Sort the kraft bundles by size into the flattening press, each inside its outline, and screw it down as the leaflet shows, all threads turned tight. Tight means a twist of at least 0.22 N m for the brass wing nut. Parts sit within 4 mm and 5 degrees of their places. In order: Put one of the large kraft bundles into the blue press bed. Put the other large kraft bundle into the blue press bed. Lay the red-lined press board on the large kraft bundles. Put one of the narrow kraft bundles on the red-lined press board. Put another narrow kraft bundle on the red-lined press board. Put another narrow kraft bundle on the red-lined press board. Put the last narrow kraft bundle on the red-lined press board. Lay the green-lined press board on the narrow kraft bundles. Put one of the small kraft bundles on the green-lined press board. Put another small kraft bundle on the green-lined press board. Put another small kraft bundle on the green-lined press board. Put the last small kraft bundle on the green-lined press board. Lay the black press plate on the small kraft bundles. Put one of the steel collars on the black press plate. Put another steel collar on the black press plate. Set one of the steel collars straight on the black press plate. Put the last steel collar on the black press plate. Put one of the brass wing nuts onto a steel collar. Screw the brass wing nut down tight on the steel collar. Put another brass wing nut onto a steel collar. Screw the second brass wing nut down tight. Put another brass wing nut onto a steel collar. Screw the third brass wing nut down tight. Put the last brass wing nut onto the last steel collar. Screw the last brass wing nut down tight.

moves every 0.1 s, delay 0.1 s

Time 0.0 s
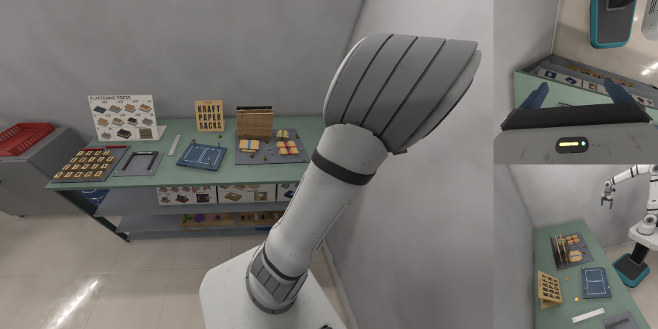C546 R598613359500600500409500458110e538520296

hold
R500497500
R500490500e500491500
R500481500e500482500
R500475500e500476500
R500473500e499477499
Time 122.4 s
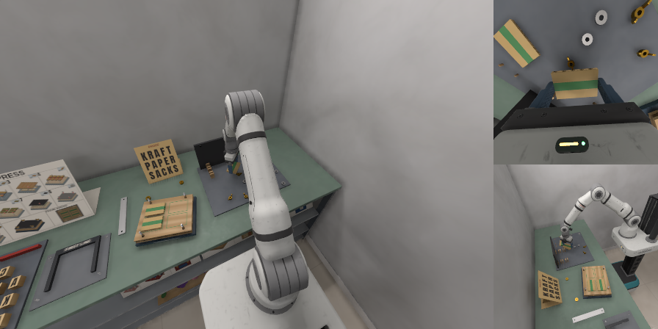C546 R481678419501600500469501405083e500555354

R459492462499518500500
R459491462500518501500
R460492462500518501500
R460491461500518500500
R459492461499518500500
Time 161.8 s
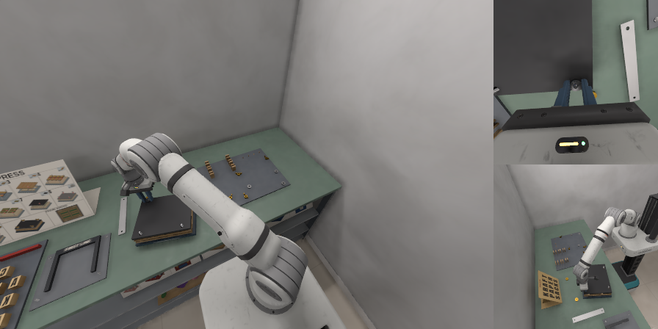C546 R381678364502599490402500480022e447571327

R501501499
hold
hold
R500501500500500500512
hold
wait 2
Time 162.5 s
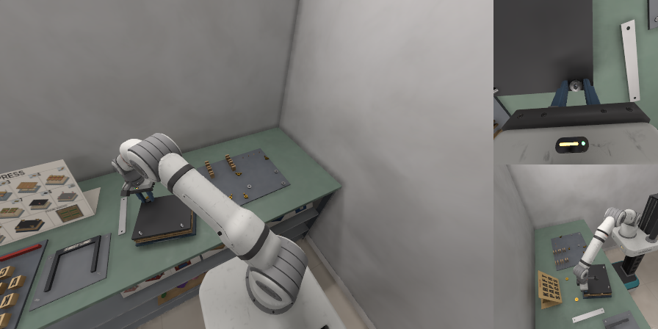C546 R381679364502599490402500480034e447572327

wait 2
R500492499
R502485500
R508478502
R518477505
R533480509
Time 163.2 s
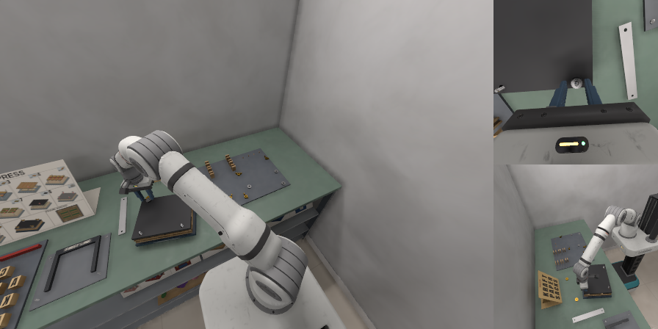C546 R382674364502599490402500480034e449568327

R546486512500500500508
R553493514
R554498514
R555502514
R555503515
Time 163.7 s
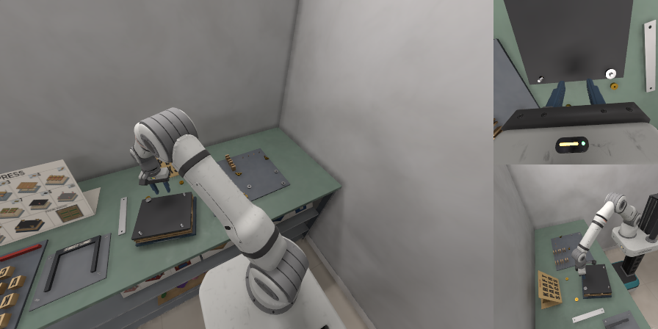C546 R404668370501599490402499480042e461555328

R554504515
R554505514
R554506514
R554505514
R554505515
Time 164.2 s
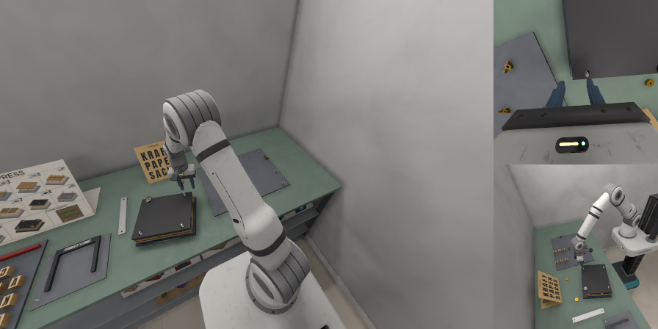C546 R431670377502599490402499480042e475547333

R554505514
R554506514
R554506514
R554506515
R554506515
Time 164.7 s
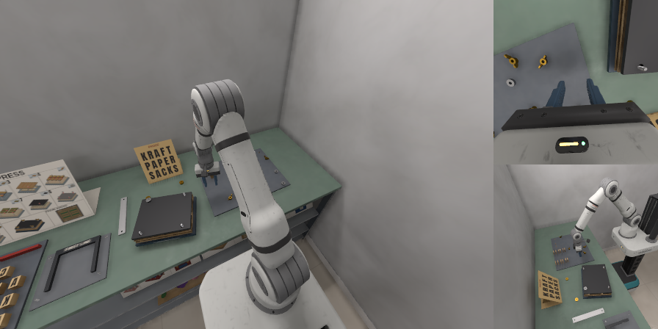C546 R459673385502599490402499480042e488544338

R554505514
R554506514
R554507514
R553509514
R551514513
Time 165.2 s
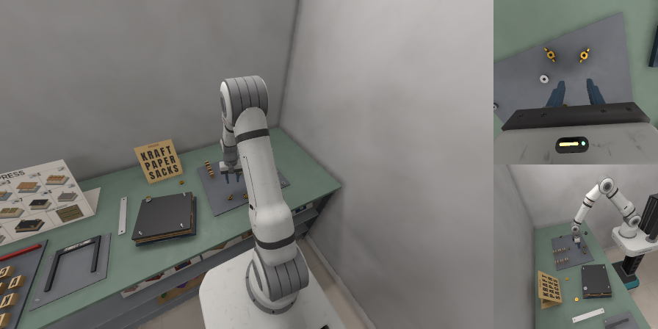C546 R486676392502599490402500480042e502544344

R545518512
R532521509
R517519505
R506512502
hold
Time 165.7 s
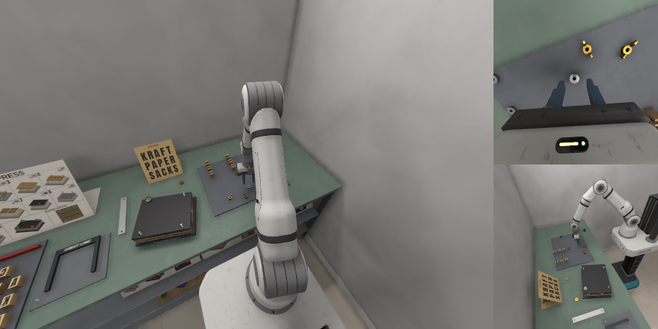C546 R506686397502599490402500480042e512550352

hold
hold
R500511500
R500522500
R501524500
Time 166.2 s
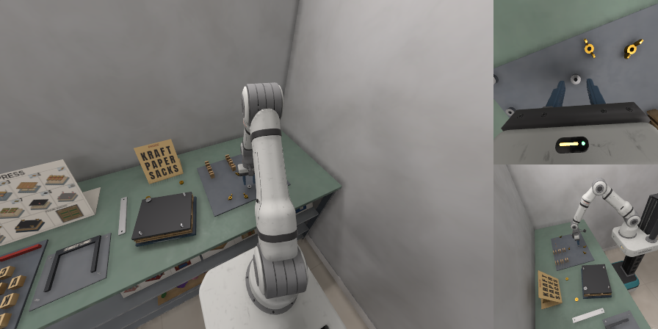C546 R506687398502600490402500480042e512551353

R500517500
R500509499500500500500
hold
hold
R500499500500500500475
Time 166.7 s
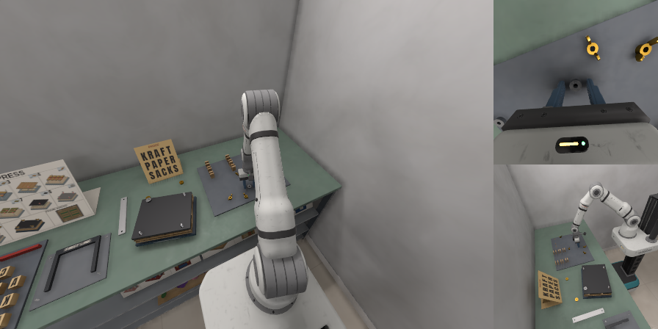C546 R506695397502599490402500480042e511556358

hold
hold
hold
hold
hold
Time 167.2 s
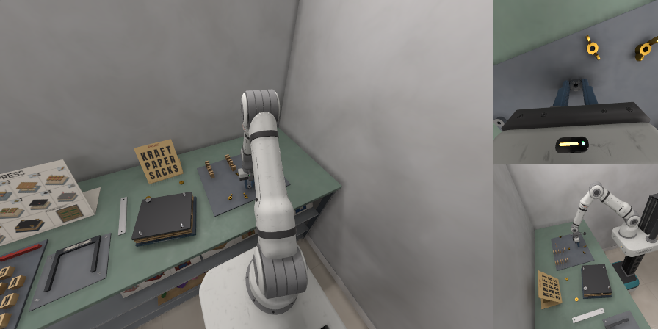C546 R506695397502599490402500480024e511556357

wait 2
R500492500
R499484499
R493475495
R484472489
R471473482
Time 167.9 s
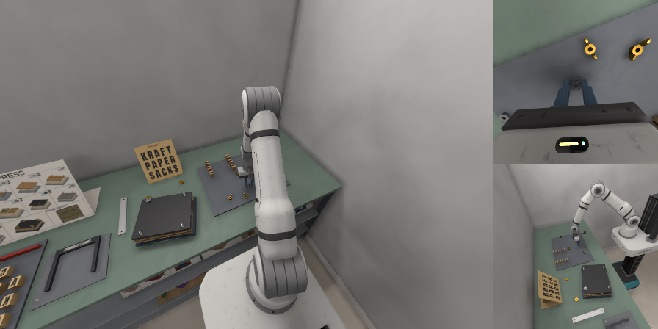C546 R505690397502599490402500480023e511552354

R461477474
R454482470
R452486469
R451489469
R451491469
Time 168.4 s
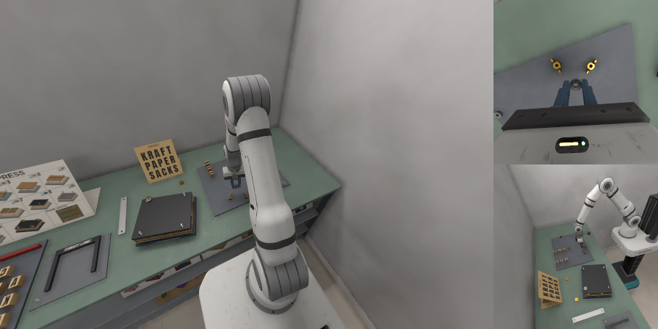C546 R486679384503599490402501480023e500543342

R451492468
R450493469
R450493469
R451493469
R451493468
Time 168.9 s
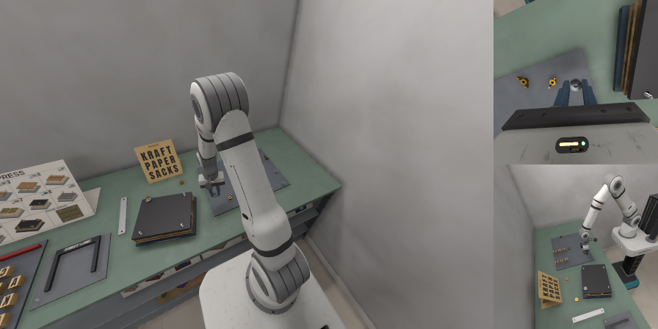C546 R460675369503599490402501480023e488539331

R451493468
R450493469
R450493470
R450493469
R450493469
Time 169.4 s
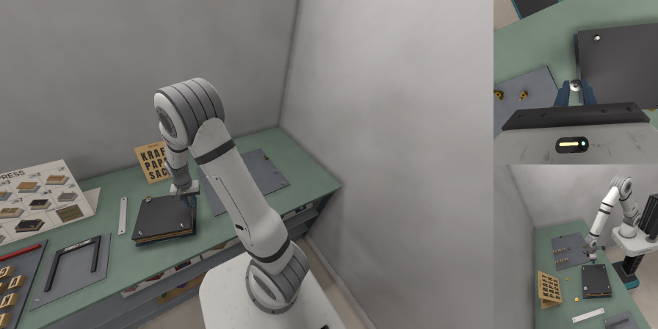C546 R436671353503599490402501480023e476539321

R451493468
R451493469
R451493469
R450493469
R452494469
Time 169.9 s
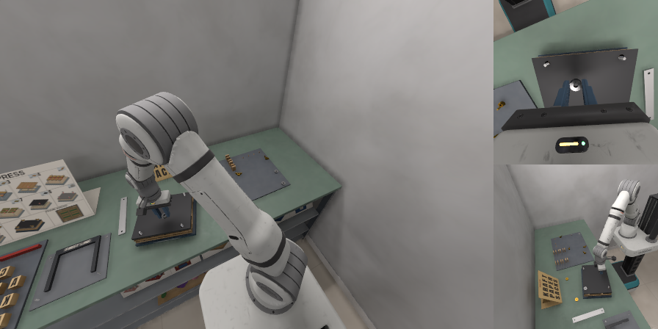C546 R410668337502599490402500480023e465542311

R455494471
R464497477
R475499485
R487501492
hold
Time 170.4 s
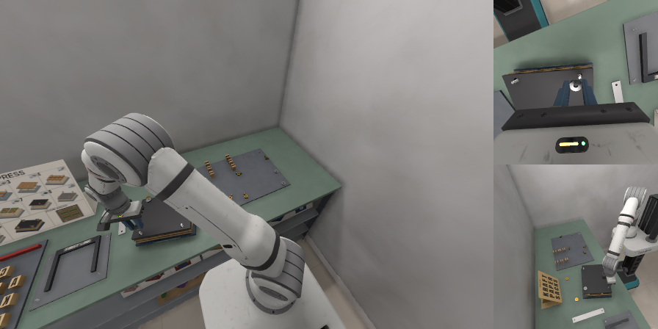C546 R391666324503599490402500480023e456547305

hold
hold
R501509500
R501517499
R501521498
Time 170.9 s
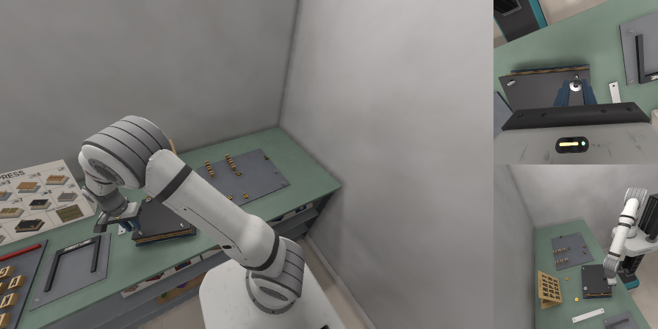C546 R389667323502599489402500480023e454548305

R500518499
R500515499
R500512500
R500510500
R500511501
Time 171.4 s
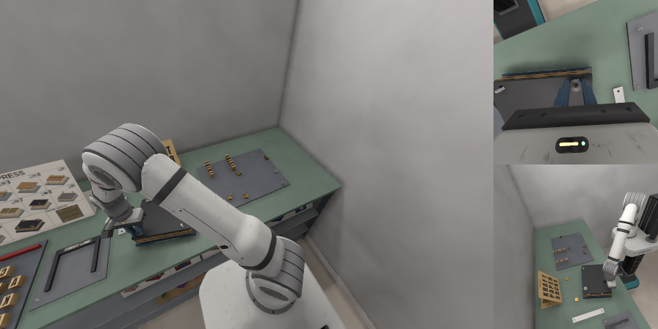C546 R389675323502599489402500480023e451552306

R501508500
hold
hold
hold
hold
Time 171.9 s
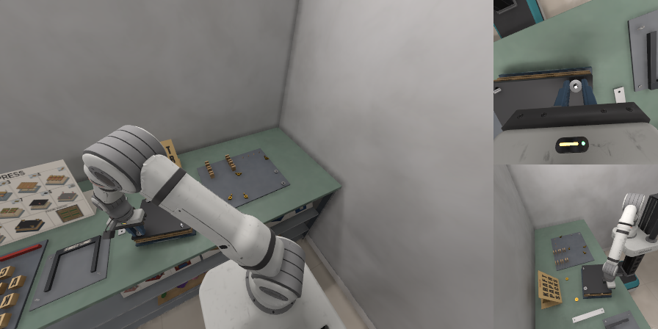C546 R389677323501599490402499480022e450553306

R501498499
R501489499
R500479499
R500473500501499500500
R499476500
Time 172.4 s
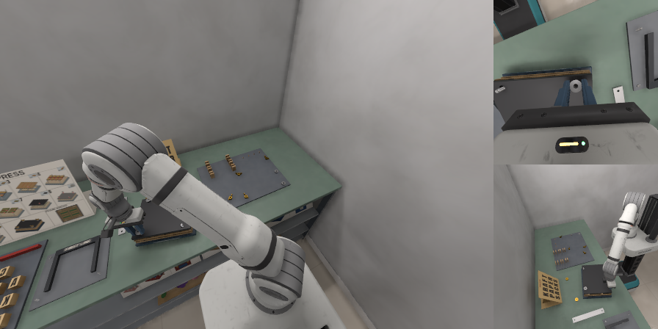C546 R389673322502599489402500480022e452551305

R499483500
R500491500
hold
hold
hold
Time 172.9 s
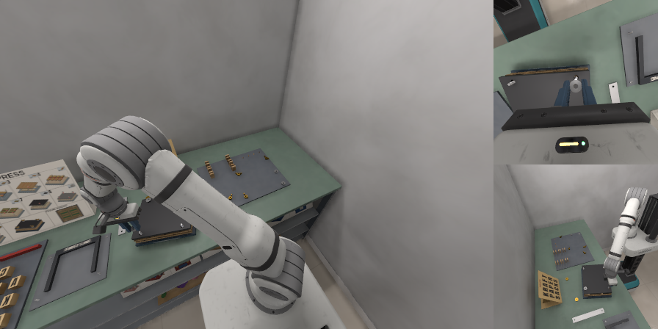C546 R389666322502599490402500479022e455547304

R500509501
R500517501
R500521501
R500518500
R500515500
R500512499
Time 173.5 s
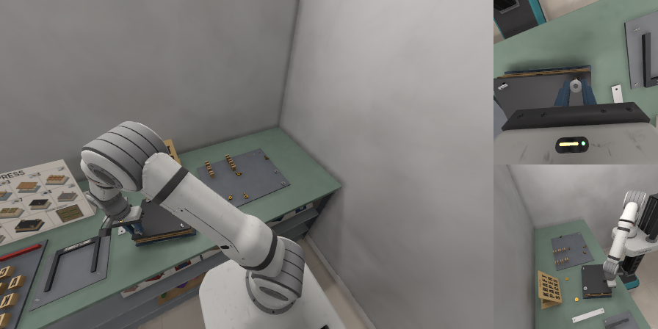C546 R389673323502599490402500479022e452551305

R499510500
R500510500
R500507501
R500505500
hold
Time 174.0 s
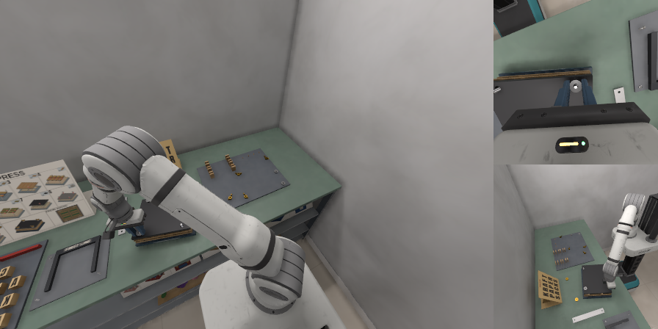C546 R389677323502600490402500479022e449553306

hold
R500497500
R500489500
R500478500
R500472500500500500500
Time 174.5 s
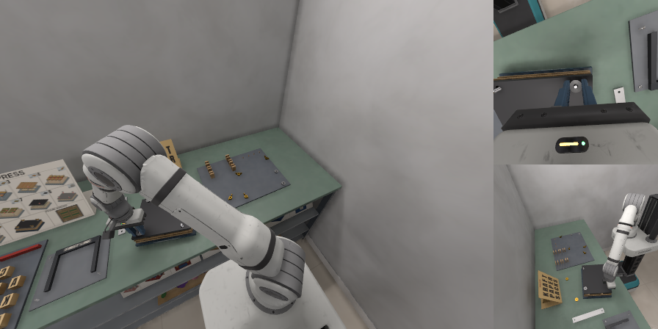C546 R389676323502599490402500479022e451552305

R500476499
R500484499
R500491500
hold
hold
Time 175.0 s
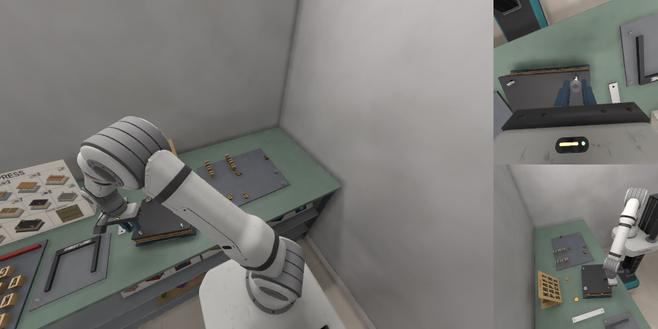C546 R389666323502599490402500479022e455548304

hold
R501509498
R501518497
R501522498
R500518499
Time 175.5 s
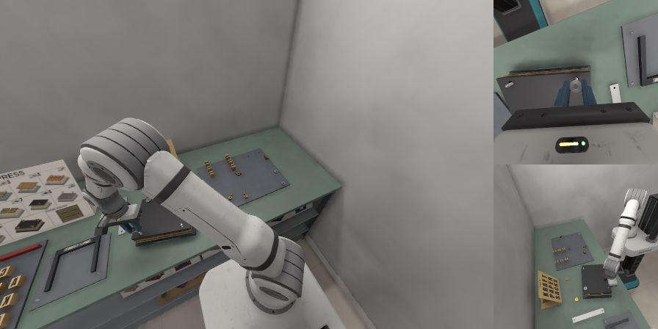C546 R389669322502599490402500479022e453549304

R500514500
R500512499
R500511500
R500509500
R501509500
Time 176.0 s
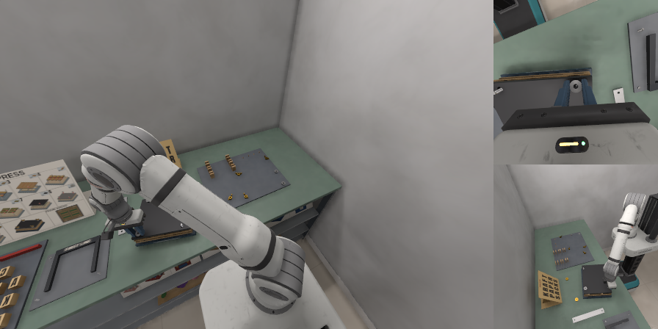C546 R389676322502599490402500479022e450553305

R500508500
hold
hold
R500503499499500500512
hold
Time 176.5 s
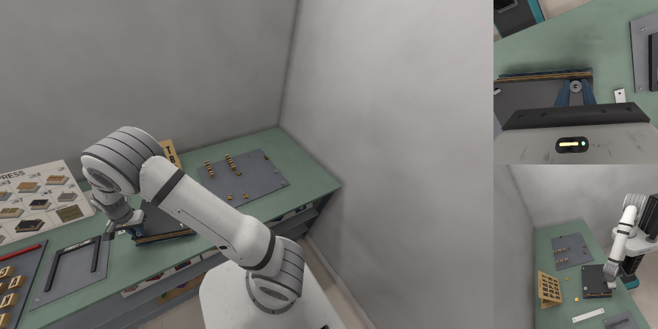C546 R389678322502600490402500479022e449553306

hold
R500503500
hold
hold
hold
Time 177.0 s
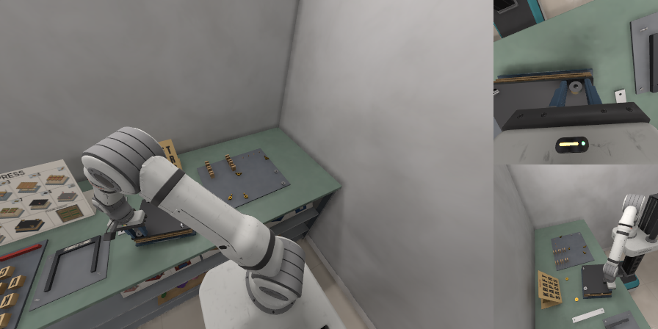C546 R389678322502599489402500479034e449554306

hold
R500492500
R501484500
R509477504500501500500
R520476509500501500508
R534480516500501500500
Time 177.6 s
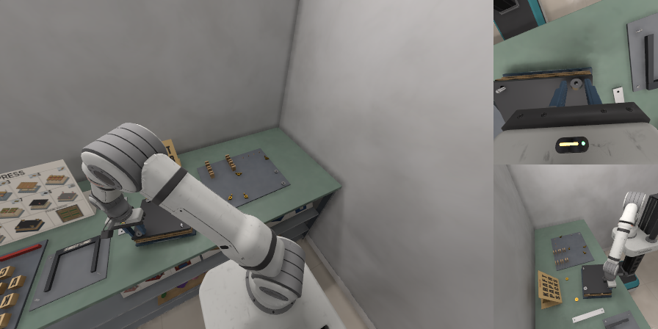C546 R390673323502599489402500480034e452551305

R545487522500502500500
R551495525
R553499526500502499500
R553502525
R552504525500502499500
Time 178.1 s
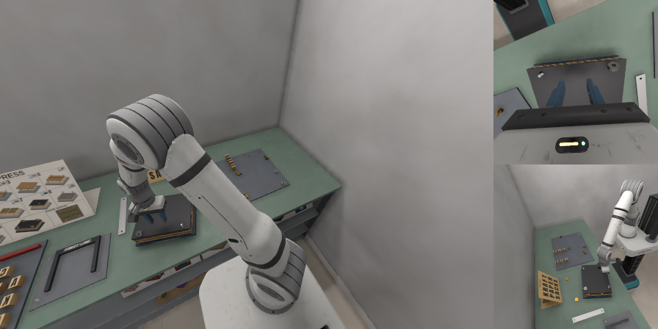C546 R412668333502599489402500482042e466540310

R553505525
R553505526500501500500
R553506525501501500500
R552506525501502500500
R552506525
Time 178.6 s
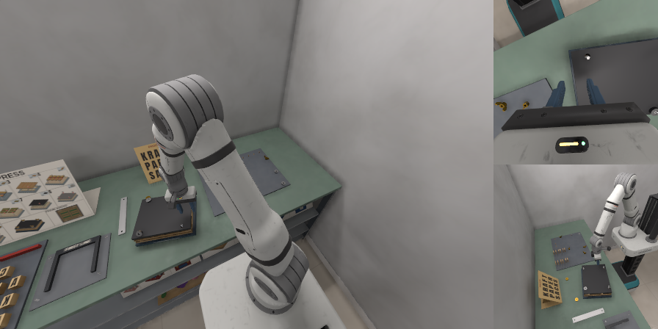C546 R439670346501599489401499485042e479536317

R552505526500502499500
R553505526
R552506526
R552506526500501499500
R552506526500502499500
